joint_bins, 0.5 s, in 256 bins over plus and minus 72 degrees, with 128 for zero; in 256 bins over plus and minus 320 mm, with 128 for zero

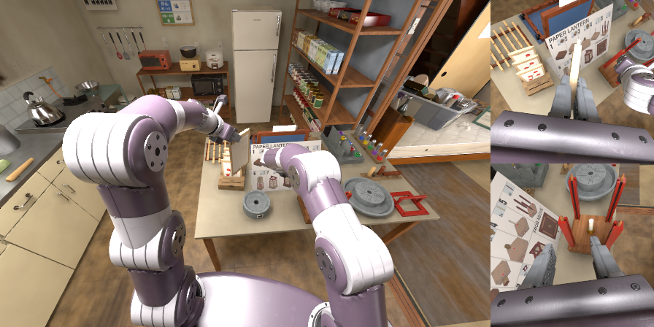R joints -24 41 20 72 119 -57 121, 591 -130 1069, 40 -62 -67, -84 -54 0, 53. L joints 6 20 -15 113 48 34 111, 552 148 1258, 59 -36 -72, -49 -87 2, 11. Torso joints 790. Base. Camera 22 16 1668, 69 12 -71, 18 -98 0

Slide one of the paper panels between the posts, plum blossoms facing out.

128 128 128 128 128 128 128 145 128 128 128 128 128 128 128 0 128 137 133 114
